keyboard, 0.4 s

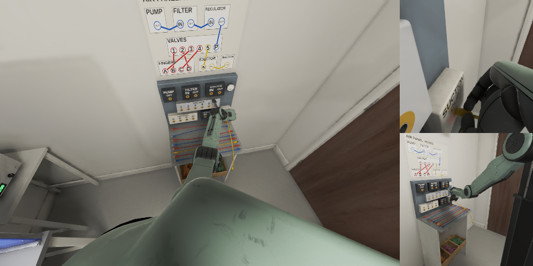R 192 752 752, -11 84 53, 98 0 20, 0, tips 20 44 129, 24 67 132, 8 54 76, -14 52 68. Base. Head -65 52. Camera 1625, 0 79 62, 100 0 0

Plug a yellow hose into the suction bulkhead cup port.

> a1 r8 s2 thumb -3 -14 6 index -2 14 8 B 0 0 0.1
